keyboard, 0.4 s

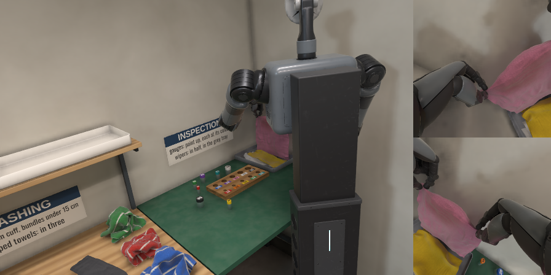R 364 526 1566, -6 97 24, 68 -14 72, 0, tips 17 35 123, 24 50 124, 6 45 63, -14 43 56. L 244 526 1731, 3 98 20, -78 14 -61, 0, tips 17 -39 122, 24 -54 123, 6 -45 63, -14 -43 56. Base. Camera 770, -4 34 94, 99 13 0

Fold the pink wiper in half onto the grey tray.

R> a15 f24 s11 L> a15 f23 s11
